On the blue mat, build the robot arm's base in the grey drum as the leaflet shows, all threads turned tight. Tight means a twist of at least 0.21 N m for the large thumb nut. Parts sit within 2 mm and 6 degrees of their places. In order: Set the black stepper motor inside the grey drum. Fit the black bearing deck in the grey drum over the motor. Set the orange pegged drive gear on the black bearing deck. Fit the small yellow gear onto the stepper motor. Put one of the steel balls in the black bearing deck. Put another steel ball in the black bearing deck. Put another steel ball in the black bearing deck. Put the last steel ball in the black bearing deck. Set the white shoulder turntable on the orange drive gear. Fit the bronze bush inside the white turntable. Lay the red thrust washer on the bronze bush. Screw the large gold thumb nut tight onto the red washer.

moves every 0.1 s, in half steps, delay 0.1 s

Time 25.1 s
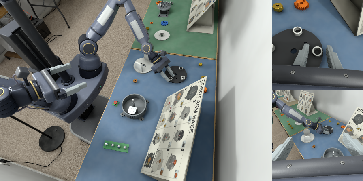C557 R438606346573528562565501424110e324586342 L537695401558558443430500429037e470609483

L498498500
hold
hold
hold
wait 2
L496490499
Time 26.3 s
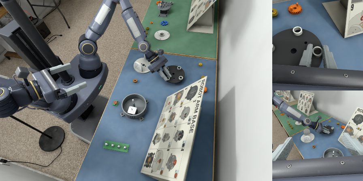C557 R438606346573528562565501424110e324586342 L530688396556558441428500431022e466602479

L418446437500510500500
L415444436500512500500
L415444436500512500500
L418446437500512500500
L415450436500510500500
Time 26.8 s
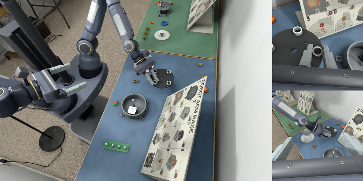C557 R438606346573528562565501424110e324586342 L509674379551558436422500438022e454588469

L415456436500510500500
L413468432500512500500
L409480431500512498500
L406492429500512498500
L409502431500512500500
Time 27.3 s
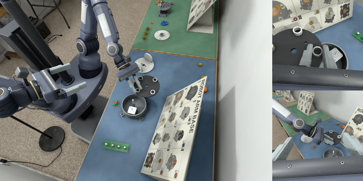C557 R437606346573528562565501424110e324586342 L486666361544558432416500446022e442580458

L420508439500510500500
L434510451500508500500
L458510471
L479508487498502500500
L493504497
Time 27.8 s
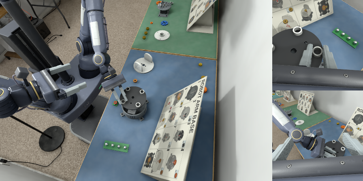C557 R437606346573528562565501424110e324586342 L470668348540558429413500451022e444580447

hold
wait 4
L501500504
hold
hold
L498498502
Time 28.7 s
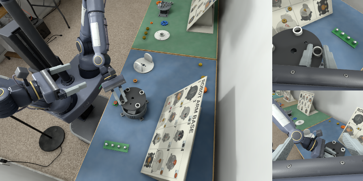C557 R437606346573528562565501424110e324586342 L470669348539558429413499451022e445581446

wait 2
L498504502
L498510502500500498500
L498522500
L498530500
L500530502
L498522502
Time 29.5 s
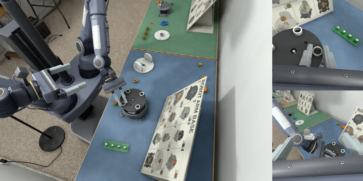C557 R437606346573528562565501424110e324586342 L469673348540558429413500452022e449583443

Le505504491
L498502502
hold
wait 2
L498500502
L498502502
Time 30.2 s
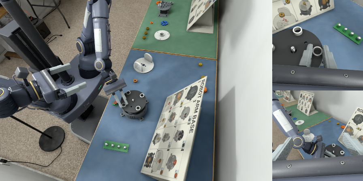C557 R437606346573528562565501424110e324586342 L469677348540558428413500451022e451584441

L498506500
L500508500
L500510502
L500510502
L498510502
